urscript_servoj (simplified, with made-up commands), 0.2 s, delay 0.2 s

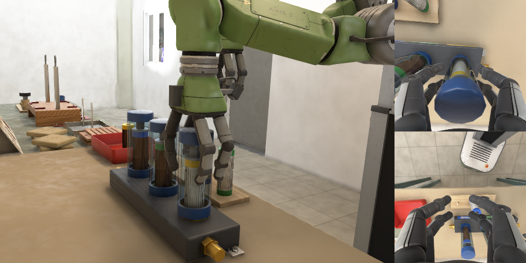R joints -10 -53 93 77 109 161 9, 365 -147 223, 0 0 -100, -34 94 0, 33, tips 18 -24 146, 18 24 146, -18 24 146, -18 -24 147. L joints -3 -16 71 47 46 -128 -18, 500 173 124, 0 0 -100, -38 92 0, 58, tips 19 37 147, 18 -37 146, -18 -37 147, -18 37 147. Torso joints 809. Base. Camera 617 707 300, -21 -95 -21, -98 21 3
right: servoj([-0.1767, -0.9303, 1.6217, 1.3524, 1.8987, 2.8052, 0.1601])
right: rq_move(189)
right: set_thumb([0.018, -0.024, 0.146])
right: set_index([0.018, 0.024, 0.146])
right: set_middle([-0.018, 0.024, 0.146])
right: set_ring([-0.018, -0.024, 0.147])
left: servoj([-0.0594, -0.2707, 1.2309, 0.8248, 0.7992, -2.2370, -0.3197])
left: rq_move(138)
left: set_thumb([0.019, 0.037, 0.147])
left: set_index([0.018, -0.037, 0.146])
left: set_middle([-0.018, -0.037, 0.147])
left: set_ring([-0.018, 0.037, 0.147])
set_torso([0.809])
set_base([0.000, 0.000, 0.0000])

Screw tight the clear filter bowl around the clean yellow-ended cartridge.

right: set_middle([-0.018, 0.025, 0.146])
left: servoj([-0.0569, -0.3099, 1.3686, 0.6703, 0.7480, -2.1505, 0.5208])
left: set_index([0.018, -0.037, 0.147])
left: set_middle([-0.018, -0.038, 0.147])
set_base([0.000, 0.000, 0.0001])
